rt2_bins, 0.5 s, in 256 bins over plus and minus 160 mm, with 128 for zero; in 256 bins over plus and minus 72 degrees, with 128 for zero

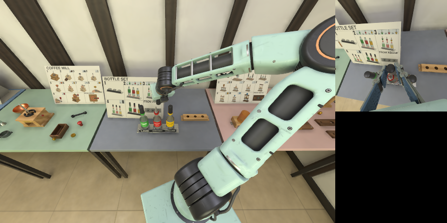R 497 -38 269, 59 -4 -80, -6 -100 0, 25. Base. Camera -7 106 730, 63 -25 -74, -37 -93 0

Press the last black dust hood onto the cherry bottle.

0 119 141 118 128 128 130 228 128 128 128
